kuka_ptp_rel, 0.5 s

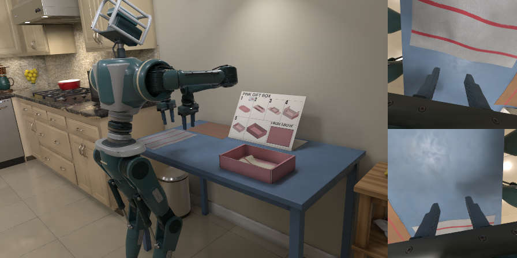R joints 89 34 -107 123 77 -71 1, 343 -77 939, 4 9 -99, -100 0 -4, 48. L joints 83 38 -100 124 75 -77 -2, 342 95 941, 4 -7 -100, 100 0 4, 47. Torso joints 456. Base. Camera -709 -1260 1374, 65 71 -28, 72 -69 -7

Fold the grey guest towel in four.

R: PTP_REL {A1 -1.95, A2 -13.54, A3 1.29, A4 -12.61, A5 2.39, A6 1.23, A7 0.93}
R: GRIP(51.5)
L: PTP_REL {A1 1.61, A2 13.35, A3 -3.30, A4 -1.46, A5 1.43, A6 2.83, A7 -14.74}
L: GRIP(51.0)
